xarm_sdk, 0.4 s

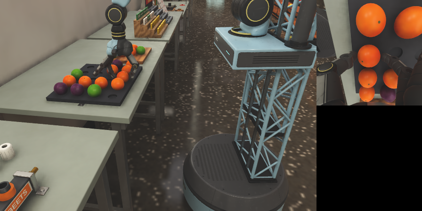R 624 11 869, 0 0 -100, 99 -17 0, 58, tips 0 -42 176, 30 124 158, 0 39 178, -30 124 157. Camera 448 1068 1318, 1 -86 -51, -100 0 -2
arm.set_servo_cartesian([623.7, 11.3, 868.8, 179.9, -0.3, 80.1])
arm.set_gripper_position(325)
arm.move_thumb(0.0, -42.2, 175.9)
arm.move_index(30.3, 124.0, 157.7)
arm.move_middle(0.0, 39.3, 178.1)
arm.move_ring(-30.3, 124.3, 157.3)

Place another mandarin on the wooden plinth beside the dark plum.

arm.set_servo_cartesian([623.8, 11.4, 865.6, 179.7, -0.3, 80.1])
arm.set_gripper_position(222)
arm.move_thumb(0.0, -37.6, 175.0)
arm.move_index(30.3, 123.5, 157.1)
arm.move_middle(0.0, 32.4, 177.2)
arm.move_ring(-30.3, 122.3, 158.3)
